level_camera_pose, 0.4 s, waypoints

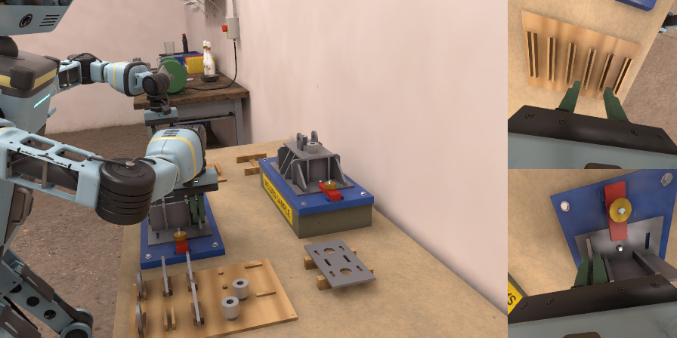R -177 482 1022, 0 100 0, -97 0 -24, 5. L -343 406 1476, 0 100 -1, -97 0 -24, 43. Base. Camera 536, -2 33 94, 100 7 0
R456621506500600500403500476005 L414602619500600499403500476043 B500500500

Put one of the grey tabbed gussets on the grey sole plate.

R456621506499600500402499478000
